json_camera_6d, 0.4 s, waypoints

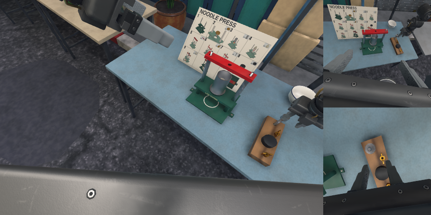R 509 53 581, 11 39 91, 74 59 -34, 40. L -20 -161 283, 69 5 72, 45 75 -48, 110. Base. Camera 670, 0 -52 -85
{"right": {"position": [0.509, 0.053, 0.581], "rotation": [0.669, -0.709, 0.225, 0.735, 0.586, -0.340], "gripper": 0.040}, "left": {"position": [-0.020, -0.161, 0.283], "rotation": [0.569, -0.654, -0.498, 0.451, 0.755, -0.477], "gripper": 0.110}, "base": [0.000, 0.000, 0.000]}

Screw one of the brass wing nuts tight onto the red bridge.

{"right": {"position": [0.516, 0.098, 0.635], "rotation": [0.672, -0.632, 0.386, 0.740, 0.574, -0.350], "gripper": 0.040}, "left": {"position": [-0.020, -0.161, 0.283], "rotation": [0.569, -0.654, -0.498, 0.451, 0.755, -0.477], "gripper": 0.110}, "base": [0.000, 0.000, 0.000]}
